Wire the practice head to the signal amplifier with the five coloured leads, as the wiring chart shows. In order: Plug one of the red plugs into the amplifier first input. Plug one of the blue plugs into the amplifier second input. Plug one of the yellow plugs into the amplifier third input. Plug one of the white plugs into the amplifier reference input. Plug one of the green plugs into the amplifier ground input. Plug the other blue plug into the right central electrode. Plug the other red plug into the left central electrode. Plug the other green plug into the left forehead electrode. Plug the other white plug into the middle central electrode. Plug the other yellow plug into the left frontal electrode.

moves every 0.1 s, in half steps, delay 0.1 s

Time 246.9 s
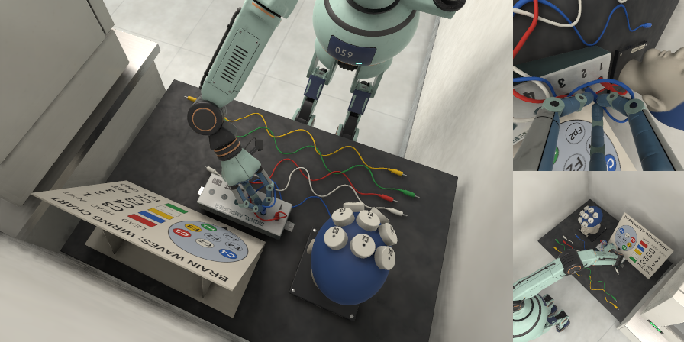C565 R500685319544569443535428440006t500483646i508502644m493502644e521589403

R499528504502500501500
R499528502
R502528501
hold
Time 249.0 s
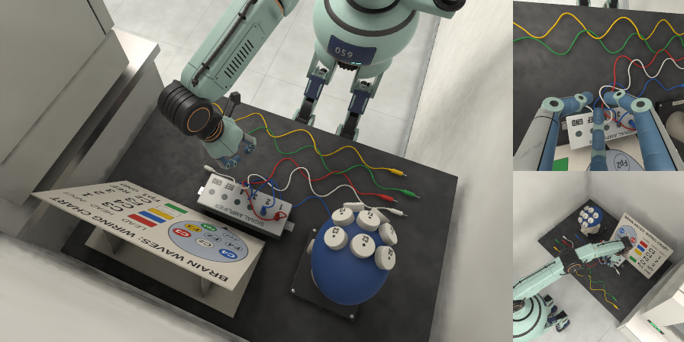C565 R487675352530593522556501417020t500482646i515509646m485509647e523590401

R484502558553474535500
R484504558550470538500
R485504561544466542500
R486508563537460544500
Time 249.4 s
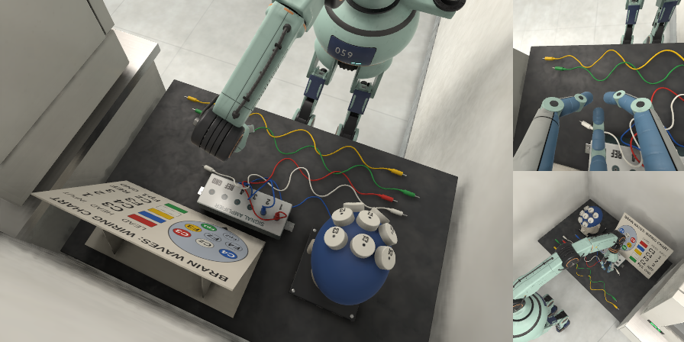C565 R482676366499582558564545437020t500482646i515509646m485509647e530592395

R485510567529454543500
R484512571520450542500
R482514575511444538500
R480516580503440531500
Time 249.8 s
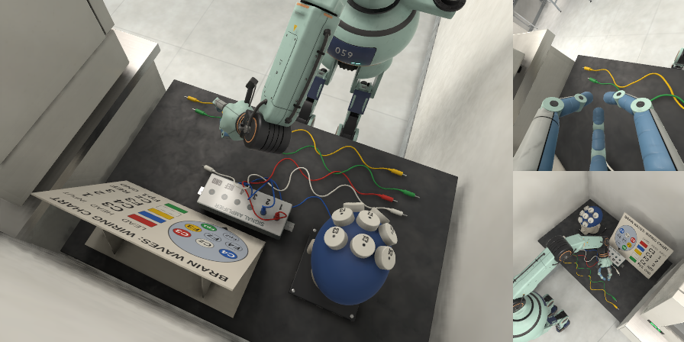C565 R477677382455563563560574470020t500482646i515509646m485509647e538580395

R479520584494438521500
R478524586488438515500
R477528588483444504500
R476532585482450495500
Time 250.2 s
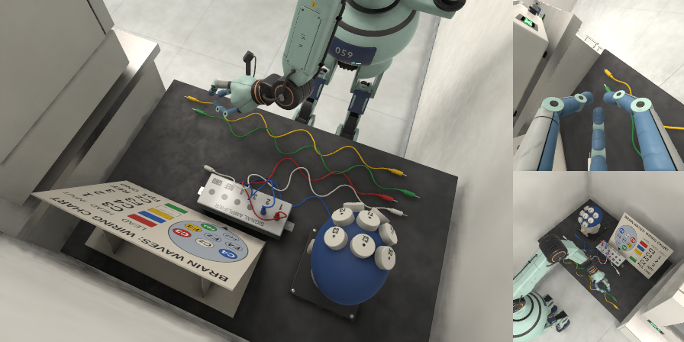C565 R472681397426556537557582490020t500482646i515509646m485509647e540567402

R476538579484456492500
R475542565485466490500
R478544545488478491500
R481542521495490496500
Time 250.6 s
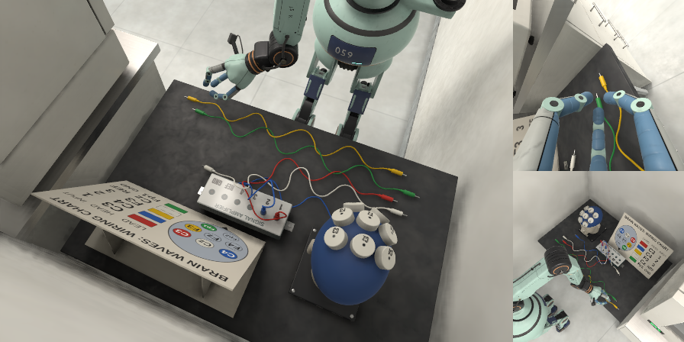C565 R466689412422562505562578499020t500482646i515509646m485509646e528564414

R489530506
R496512500
hold
hold
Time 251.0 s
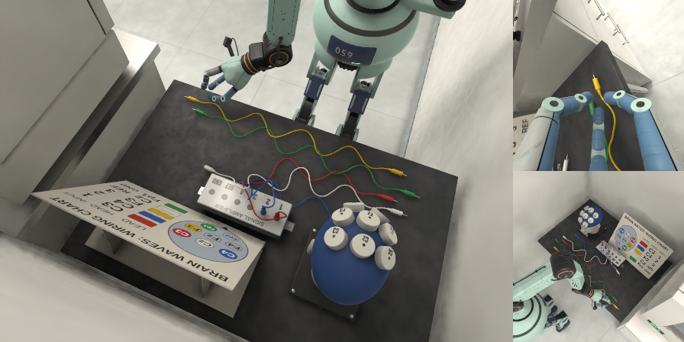C565 R464695415423564500564577500020t500482646i515509646m485509646e522569416

R484506496500502500500
R468512490500504500500
R459520489501506498500
R460522491499508497500
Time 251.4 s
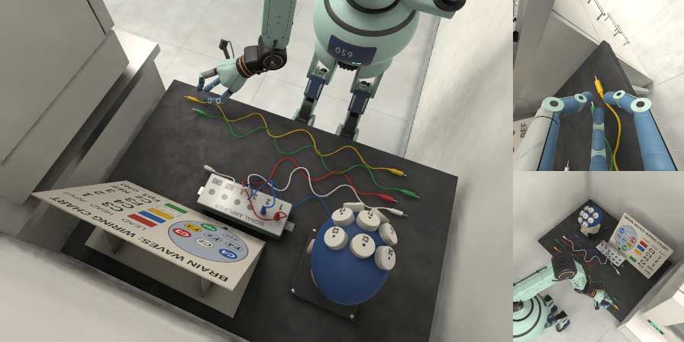C565 R459697414423564501564577499020t500482646i515509646m485509646e521571416

R470526495
R482528497500504500500
R492526499
R498520499
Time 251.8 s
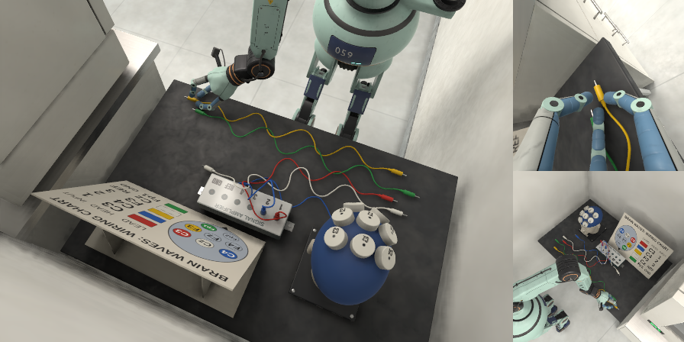C565 R454702413424564504564577496020t500482646i515509646m485509646e517576415

hold
R500508500
Ri501505501m500504501
Ri501506502m500505502
Ri489498499m511497499
Ri484496495m516496494
